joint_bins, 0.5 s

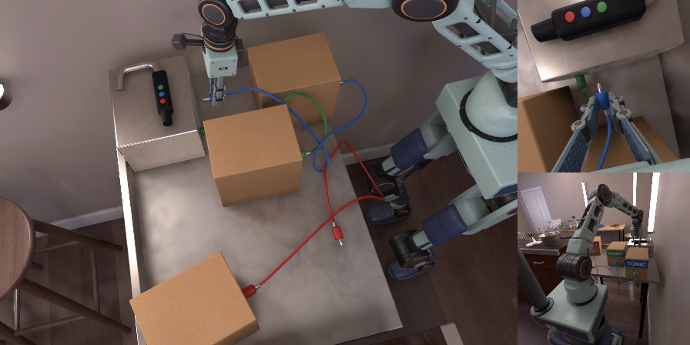R joints 7 43 -24 76 22 56 -34, 618 -229 990, 15 -3 -99, -2 -100 3, 19. Torso joints 370. Base. Camera 638 401 1853, -7 -42 -90, -97 25 -4

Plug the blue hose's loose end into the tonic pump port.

135 151 134 123 130 109 122 0 128 128 128 128
